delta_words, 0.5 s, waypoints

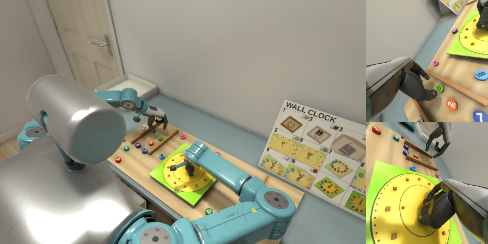R -7 760 638, 0 100 -1, -15 1 99, 10, tips 17 29 107, 19 63 108, 7 45 62. L -143 720 854, 0 100 0, -90 0 -43, 21, tips 15 -22 124, 15 -72 126, 6 -44 74. Base. Camera 801, -3 62 78, 100 4 0

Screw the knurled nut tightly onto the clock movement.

R left 1 near 3 cw 62 close 10t502511495i502487492m500500500 L right 0 close 1t500501500i500499499m500500500
